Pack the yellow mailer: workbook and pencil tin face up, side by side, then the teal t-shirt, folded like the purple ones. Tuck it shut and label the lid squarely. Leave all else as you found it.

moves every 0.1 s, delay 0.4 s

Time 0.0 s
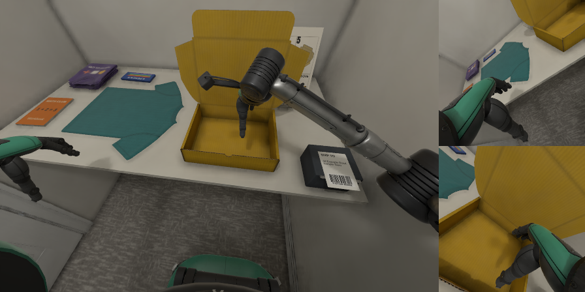C551 R515584339500600500511500599096t515488623i521606624m504606625r487607622l472604602e583565276 L401583296500600501488501401096t515512623i521394624m504394625r487393622l472396602e395581202 E506542

hold
E510496
E535486
E569473
E600461
E619453
E620453
E603459
E570473
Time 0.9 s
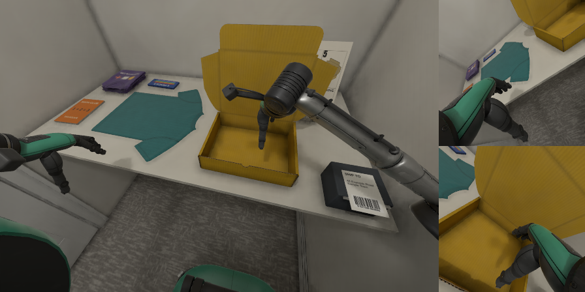C545 R540586332500600500533500594096t515488623i521606624m504606625r487607622l472604602e592567254 L419585315500600501466501406096t515512623i521394624m504394625r487393622l472396602e392583225 E519537

hold
hold
hold
hold
hold
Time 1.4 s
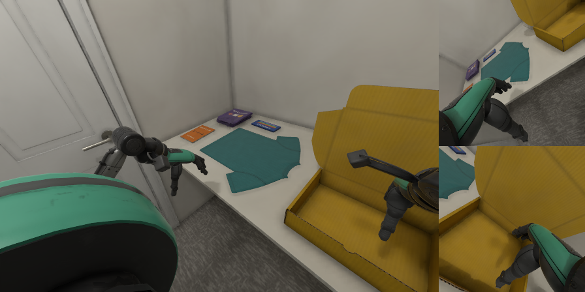C532 R584591298500600500574500567096t515488623i521606624m504606625r487607622l472604602e594573205 L470590340500600501425501433096t515512623i521394624m504394625r487393622l472396602e403588274 E548526

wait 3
R500500499 B500501500
hold
R500500499 B501502499
R501499498 B501503498
R501499497 B501504498
R500500497500499500500 B502504498
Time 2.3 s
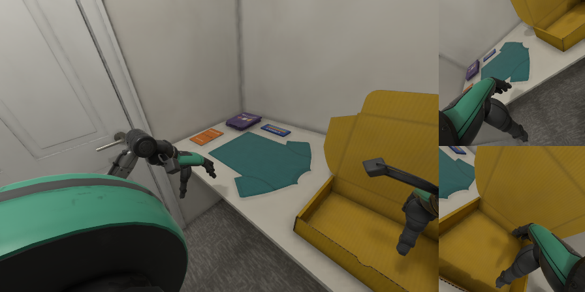C531 R586592296500600500575500566096t515488623i521606624m504606625r487607622l472604602e593573203 L472591340500600501424501435096t515512623i521394624m504394625r487393622l472396602e404589275 E549526

R500500496 B502505498
R502500496 B502506497
R501500496 B502507497
R500499496500499500500 B503507497
R501500495 B503508497
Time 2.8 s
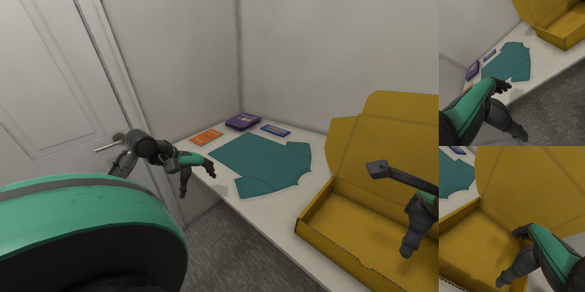C531 R586592294500600500575500566096t515488623i521606624m504606625r487607622l472604602e594573201 L472591340500600501424501435096t515512623i521394624m504394625r487393622l472396602e404589275 E549526

R502500494 B503508496
R502500494500499500500 B503509496
R501499494 B503510496
R502499493500499500500 B503510495
R502500493 B503510495
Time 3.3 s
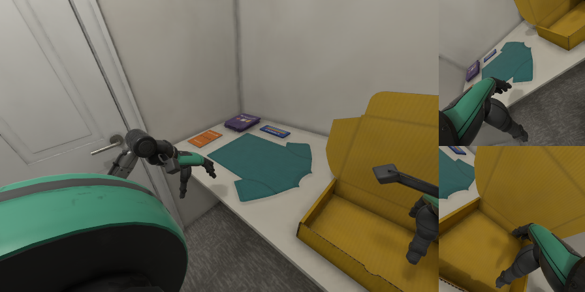C531 R587592292500600501574500567096t515488623i521606624m504606625r487607622l472604602e594573199 L472591340500600501424501435096t515512623i521394624m504394625r487393622l472396602e404589275 E549526

R502500492500499500500 B504511495
R502500492 B504512495
R502500493500499500500 B504513494
R502500492 B504513494
R502499491499499500500 B505513494
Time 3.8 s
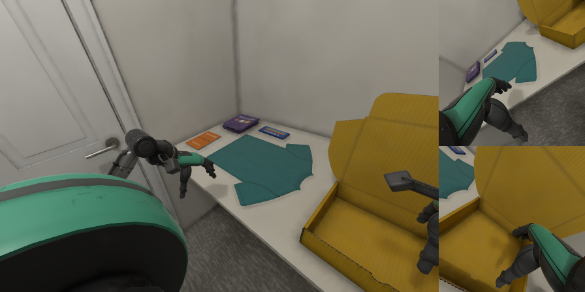C531 R588592288500600501573499568096t515488623i521606624m504606625r487607622l472604602e595574195 L472591341500600501424501435096t515512623i521394624m504394625r487393622l472396602e404589276 E549526

R503499491499498500500 B505514494
R504500491 B505514494
R503500491500499500500 B505514494
R502499490 B505515493
R503500489500499501500 B505516493
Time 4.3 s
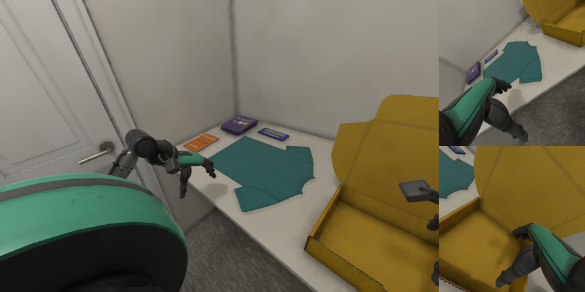C531 R589591283500600500571500570096t515488623i521606624m504606625r487607622l472604602e596574189 L472591340500600501424501435096t515512623i521394624m504394625r487393622l472396602e404589275 E549526

R503500490500498501500 B505516493
R503500490500498500500 B506516493
R504500490 B506516493
R504500490500499500500 B505516493
R503499489500498500500 B505516492
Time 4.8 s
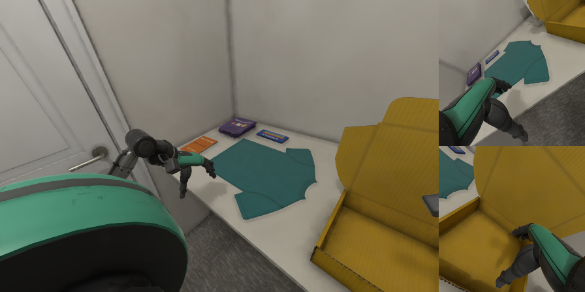C531 R591591278500600500569500572096t515488623i521606624m504606625r487607622l472604602e597574183 L472591340500600501424501435096t515512623i521394624m504394625r487393622l472396602e404589274 E549526

R503499489 B506516492
R504500489500499500500 B506517493
R505500490500498500500 B506517493
R504499489 B506517492
R504499489500499500500 B506517492
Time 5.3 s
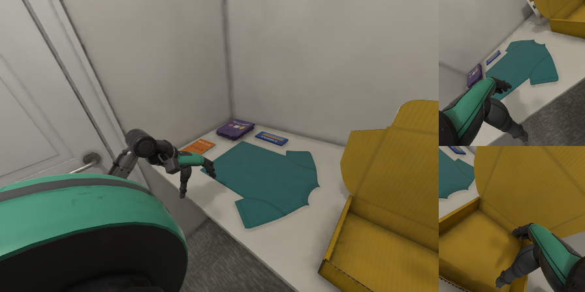C531 R592591273500600501568500574096t515488623i521606624m504606625r487607622l472604602e597573177 L472591341500600501424501435096t515512623i521394624m504394625r487393622l472396602e404589276 E549526

R504500489500499500500 B505517493
R504500489500498500500 B505517493
R504500489 B506517492
R504499489500499500500 B506517492
R505500490500499500500 B506516493
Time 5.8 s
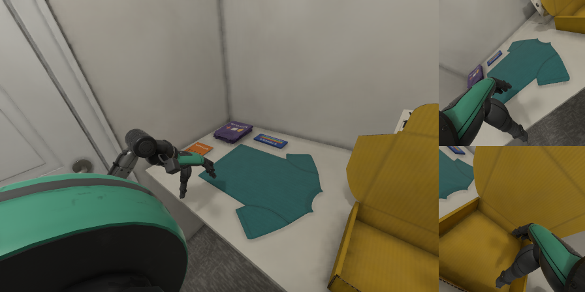C531 R594591267500600501566499576096t515488623i521606624m504606625r487607622l472604602e597571168 L472591340500600501424501435096t515512623i521394624m504394625r487393622l472396602e404589274 E549526

R504500490499498501500e500491486 B506516493
R504499490e500491486 B506516492
R505499489500499500500 B505516492
R504500490500499500500 B505516493
R504500490500498500500 B505516494
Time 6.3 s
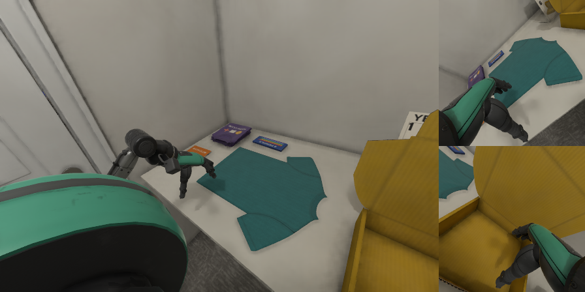C531 R596592262500600500563500577096t515488623i521606624m504606625r487607622l472604602e597568161 L472591340500600501424501435096t515512623i521394624m504394625r487393622l472396602e404589276 E549526

R504500491 B505516493
R504500490500499500500 B505515493
R504499491500499500500 B505514493
R504500491500499500500 B505514494
R505500491500499500500 B505514494
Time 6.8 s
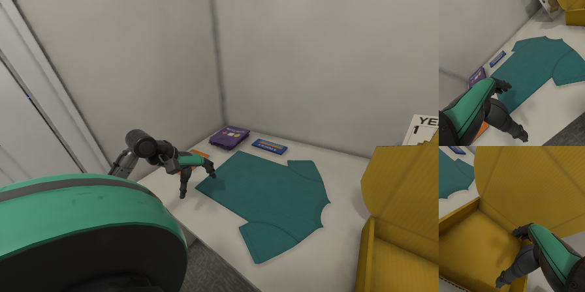C531 R599592256500600500561500579096t515488623i521606624m504606625r487607622l472604602e596565154 L472591341500600501424501435096t515512623i521394624m504394625r487393622l472396602e404589274 E549526

R504500492500499500500 B505513494
R504499492500499500500 B504513494
R503500492500499500500 B504513495
R503499492500499500500 B504512495
R504499493500499500500 B504511495
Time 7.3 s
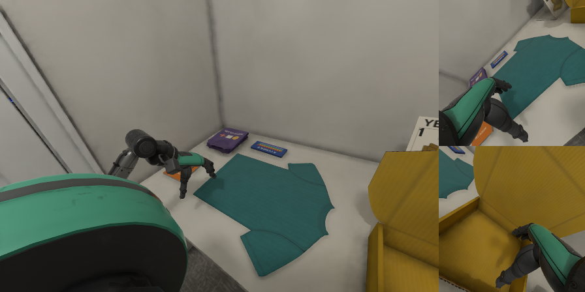C531 R601592251500600500560500580096t515488623i521606624m504606625r487607622l472604602e594561147 L472591340500600501424501435096t515512623i521394624m504394625r487393622l472396602e404589274 E549526

R504500493500499500500 B504511495
R503500493500499500500 B504510495
R503500494500499500500 B503510495
R503500494500499500500 B503509496
R502499495 B503509497
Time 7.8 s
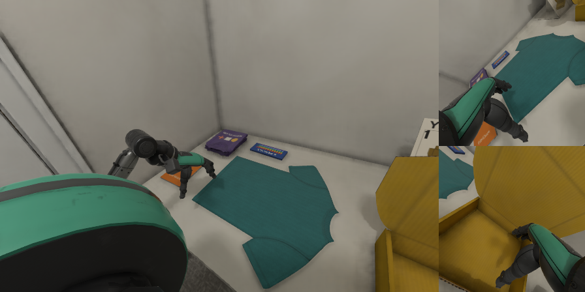C531 R603592248500600500558500581096t515488623i521606624m504606625r487607622l472604602e592557143 L472591341500600501424501435096t515512623i521394624m504394625r487393622l472396602e404589276 E549526

R502499496 B503508497
R503500496500499500500 B502507496
R502500495 B502506497
R502500495 L500499499 B502506497
R502500497 B502505498
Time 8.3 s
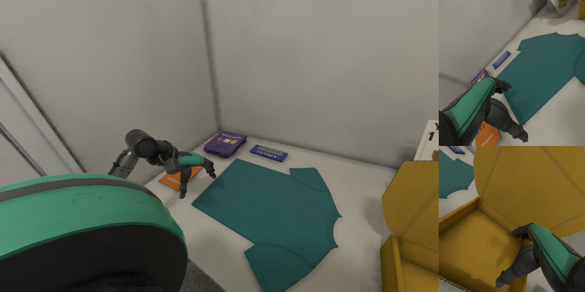C531 R604592245500600500557500582096t515488623i521606624m504606625r487607622l472604602e591554140 L472591341500600501424501435096t515512623i521394624m504394625r487393622l472396602e404589276 E549526

R502500498 B501504498
R501500498 B501504498
R500499497500499500500 B501504498
R500499498
hold
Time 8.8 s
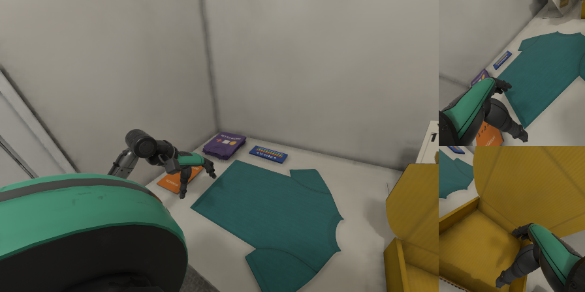C531 R605592243500600500557500582096t515488623i521606624m504606625r487607622l472604602e590552137 L472591340500600500424501435096t515512623i521394624m504394625r487393622l472396602e404589275 E549526

R501500499 B501501500
hold
hold
hold
hold
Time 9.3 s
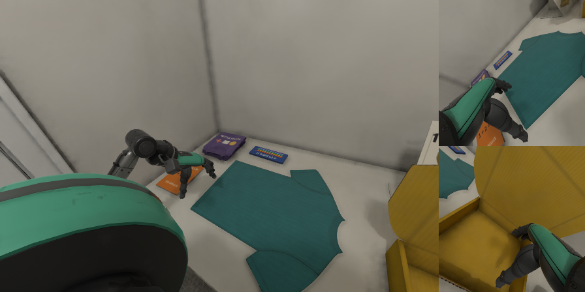C531 R605592243500600500556500583096t515488623i521606624m504606625r487607622l472604602e589551137 L472591341500600501424501435096t515512623i521394624m504394625r487393622l472396602e404589276 E549526

hold
hold
hold
Lt500501500i500499500
Lt500506498i500493497m500496498r500499499
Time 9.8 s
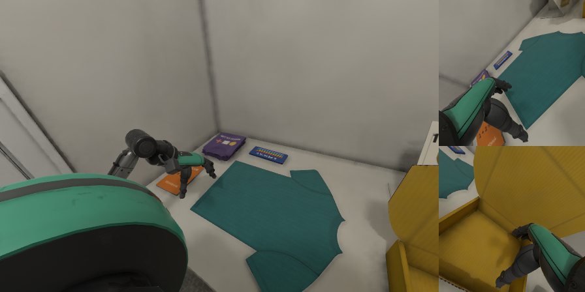C531 R605592242500600500556500583096t515488623i521606624m504606625r487607622l472604602e589551137 L472591340500600501424501435096t515512623i521394624m504394625r487393622l472396602e404589275 E549526

Lt500514493i500484491m500489494r500492496l500496497
Lt502520487i500479485m500481487r500484490l499489492
Lt502519486i500483487m500481486r500482488l499485488
Lt499511491i500489490l498485486
Lt499504495i500494494m500493494r500493494
Lt499501498r500494495
Lm500499499r500496496l499497496
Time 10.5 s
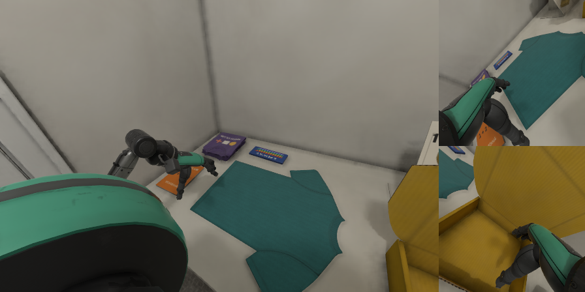C531 R605592242500600500556500583096t515488623i521606624m504606625r487607622l472604602e589551137 L472591341500600501424501435096t516529614i521378615m504380616r487382615l472390598e404589276 E549526

R500499498 L499500501500498500500
R501499494500501500500 L497502504500495500500
R502498490 L494503508500491500500l499497496
R503497485500502500500 L492505512500487500500
R503497481500502500500 L491506515500484500500
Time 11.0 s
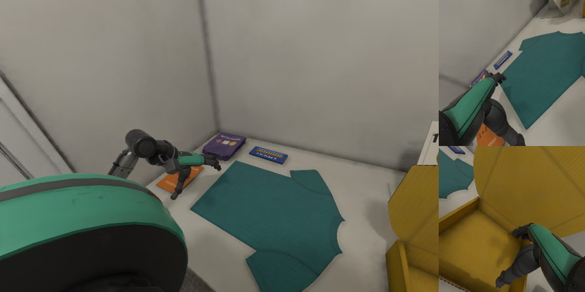C531 R605592242500600500556500583096t515488623i521606624m504606625r487607622l472604602e589550136 L472591341500600501424501434096t516536607i521370607m504370608r487370605l471380589e404589275 E549526

R504497480500502500500 L490506516500483500500l499497496
R504497481500502500500 L490505516501483500500
R503497481500503500500 L490505515501483500500
R504497481500503500500 L490506515500483501500l499497496
R504497480500502500500 L490506515500484501500
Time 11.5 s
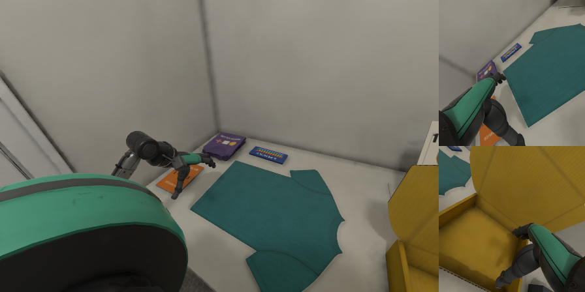C531 R607591235500600500558500581096t515488623i521606624m504606625r487607622l472604602e584539129 L469593346501600500441500420096t516536607i521370607m504370608r487369604l471379589e405589275 E549526

R504497481500502500500 L490506516500484500500l499497496
R504497481500502500500 L489506516500483500500l499497496
R504497480500502500500 L490506515500483501500l499497496
R503497480500503500500 L490505515501483501500l499497496
R503497481500503500500 L490506515501483500500l499497496
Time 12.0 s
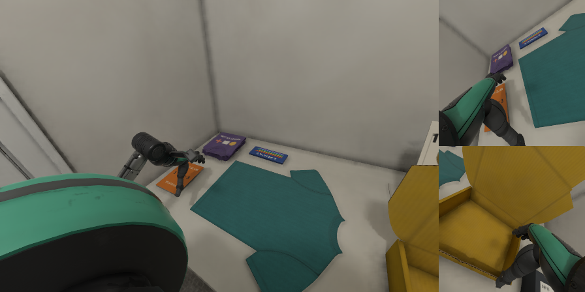C531 R609589225500600500562500579096t515488623i521606624m504606625r487607622l472604602e574524123 L463596355500600500468500405096t516536607i521370607m504370608r487369604l470378588e406590277 E549526

R504497481 L490506515500483500500
R504497480499502500500 L490506515500484500500e501497511
R504497480499503500500 L490506516500484501500
R503497481500503500500 L490506516500483501500
R504497481 L490505515501483500500
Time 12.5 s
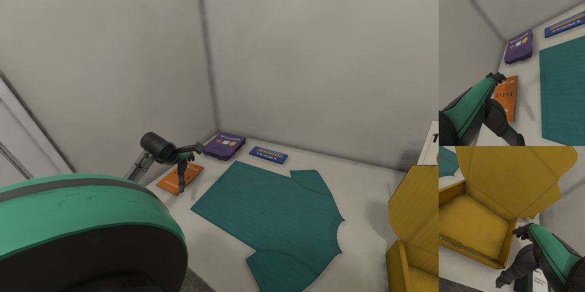C531 R611588214500600501565499576096t515488623i521606624m504606625r487607622l472604602e563514120 L458600364501600500503500400096t516536607i521370607m504370608r487369604l470377586e407590282 E549526

R504497480500502501500 L490506515501483500500
R504497480500503501500 L490506515500483500500
R503497481500503500500 L490505516500484501500
R503498481499502500500 L490505516500484501500
R504497480499502500500 L490506515500483500500
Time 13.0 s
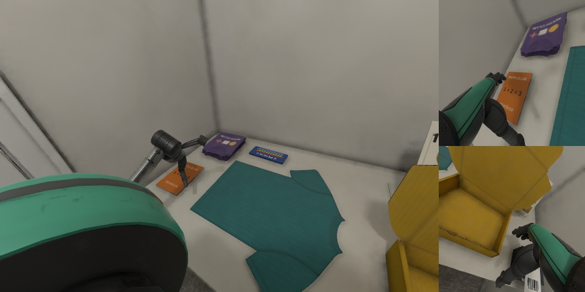C531 R612587204500600500568499573096t515488623i521606624m504606625r487607622l472604602e553509118 L453603372500600500530500405096t516536607i521370607m504370608r487369604l470377586e409589288 E549526

R504497480500502500500 L490506515500483500500e506496515
R504497480500503500500 L490506515500483501500e506495516
R504497480500503500500 L490506515500483501500e508495516
R503498482499502500500 L491506515500484500500e508497514
R503498484499502500500 L492504513501486500500
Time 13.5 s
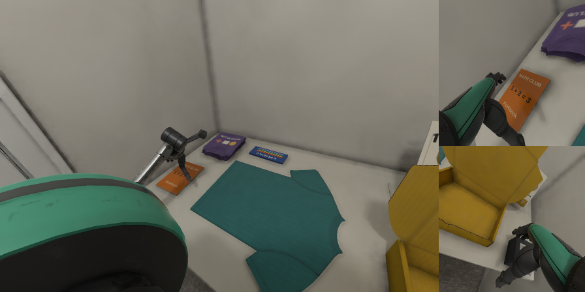C531 R614585194500600500572500570096t515488623i521606624m504606625r487607622l472604602e544507116 L447606380501600500559500419096t516536607i521370607m504370608r487369604l470377586e413588297 E549526

R503499486500502500500 L493504511501489500500
R502498489 L495502508500492500500
R501499493 L497502505500495500500
hold
L500500500500499501500
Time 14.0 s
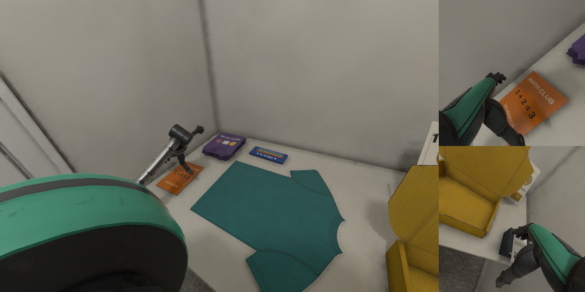C531 R616584184500600500575500567096t515488623i521606624m504606625r487607622l472604602e538508115 L442609388500600500579500439096t516536607i521370607m504370608r487369604l470377586e417586304 E549526

hold
L500500500500500500500
L500503500t500498501i500502501r500501501l500499499
L499509501t500496503i500503502m500502501
L499514501t500499500i500501500m500501500r500503502l501500500
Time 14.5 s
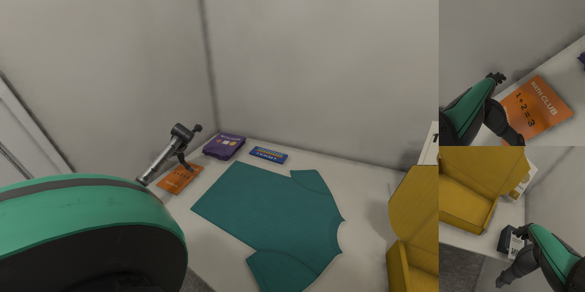C531 R616584182500600500575500566096t515488623i521606624m504606625r487607622l472604602e537509115 L441610390500600500583500445096t516536607i521370607m504370608r487369604l470377586e419586306 E549526

L499516501500499500500t500496503i500502502m500502501r500502502
L499515501t499500500i500500501m500501501l501502502
L499515502500499500500t499499501i500500501m500499500r500502502
L499512501t500492506i500505503m500503502l500501501
L500506501t500499502i500503502m500503503
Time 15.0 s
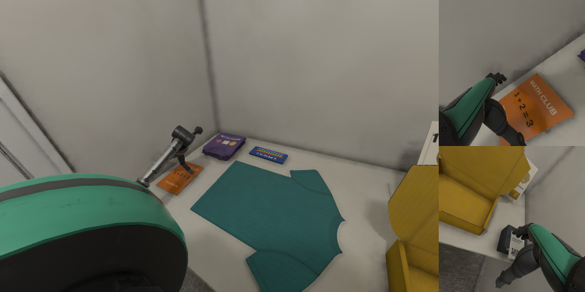C531 R616584182500600500575500566096t515488623i521606624m504606625r487607622l472604602e537509115 L441615390500600500583500445096t516534608i521372608m504371609r487372606l470377586e419587304 E549526

L500501500t500495503i500505503m500502501
Lt500504498i500499500m500500501
Lm500500501
L500500500
L500502500
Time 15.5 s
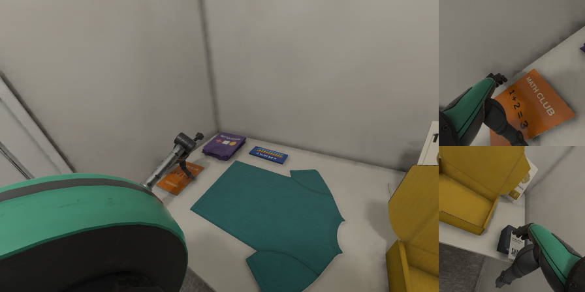C531 R616584182500600500575500566096t515488623i521606624m504606625r487607622l472604602e537509115 L441620391500600500584500446096t515529613i521376611m504374611r487373608l470378587e420589304 E549526

L500503500
L500503500
L500503500
L500503500
L500503500
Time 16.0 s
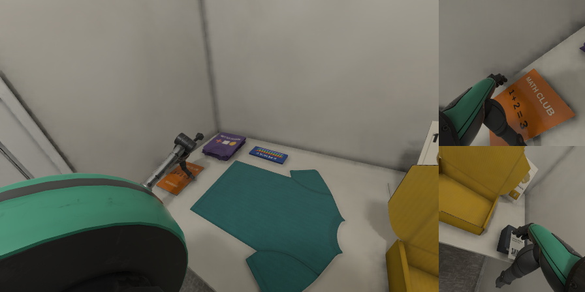C531 R616584182500600500575500566096t515488623i521606624m504606625r487607622l472604602e537509115 L441621391500600500584500446096t515532611i521375611m504374612r487374608l470378587e420589304 E549526

L500503500
L500503500
L500503500
L500503500
L500503499
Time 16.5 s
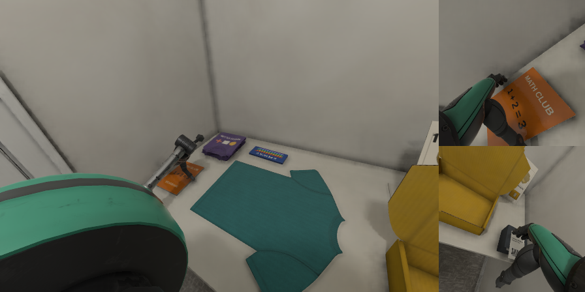C531 R616584182500600500575500566096t515488623i521606624m504606625r487607622l472604602e537509115 L441623391500600500584500446096t515532611i521375611m504374612r487374608l470378587e420589303 E549526

L500503499
L500503500
L500503500
L500503500
L500503500
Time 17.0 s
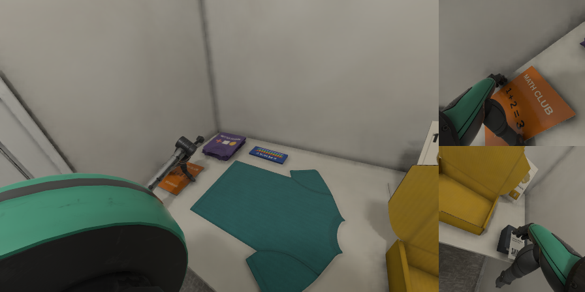C531 R616584182500600500575500566096t515488623i521606624m504606625r487607622l472604602e537509115 L441624391500600500584500446096t515532611i521375611m504374612r487374608l470378587e420590303 E549526

L500500500
Lm500501500
hold
hold
hold
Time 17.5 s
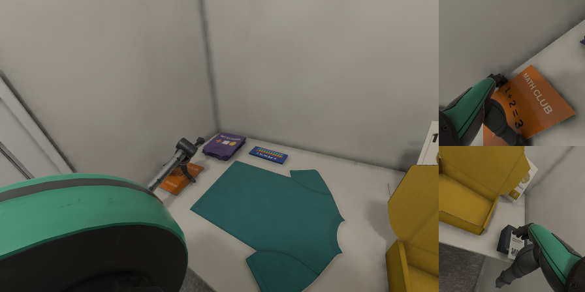C531 R616584182500600500575500566096t515488623i521606624m504606625r487607622l472604602e537509115 L441625391499600500584501446096t515532611i521375611m504373612r487374608l470378587e420590303 E549526

hold
Lt500497502i500503502m500503502r500503502l500501501
Li500502501m500501500r500504503l501503503
L500501500t500491505i500505503m500503501
Lt500486508i500507504m500504502
L499502500r500503503l501503503
Lt500493504i500503501m500502501
L499503500t500498501i500499500m500500501r500503502l501502503
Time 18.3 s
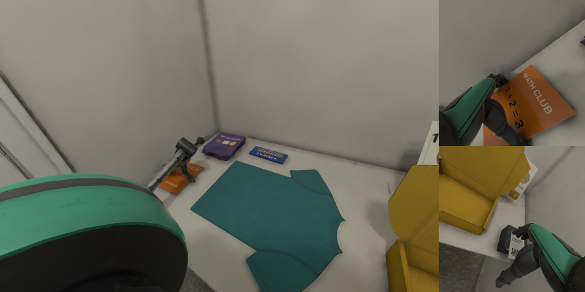C531 R616584182500600500575500566096t515488623i521606624m504606625r487607622l472604602e537509115 L441625391500600500584500446096t515530612i521377613m504375612r488377611l471381590e420590303 E549526

Li500499500r500502501
Li500501501
L499502500t500494503i500503502m500502502r500502502l500502501
Lt501493504i500504502m500503502
Lt501491504i500504502r500503502l499500500
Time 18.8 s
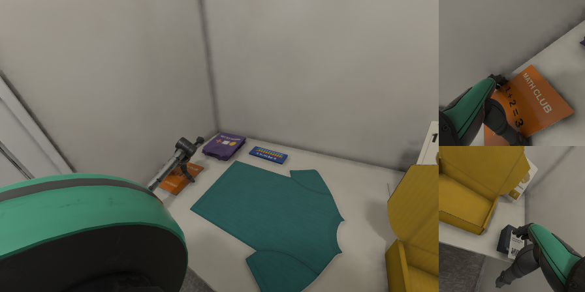C531 R616584182500600500575500566096t515488623i521606624m504606625r487607622l472604602e537509115 L441625391500600500584500446096t515527615i521379614m504377613r488380614l472383593e420590303 E549526

L500503500t501491504i500505502m500504502l499499499
Lt500490504r500503501
L500502500t500489504i500505502m500505502
Lt500488505i500506503r500503501l499498499
Lt500488505i500507503m500506502
Lt500487506i500508504m500506503
Lt500486506
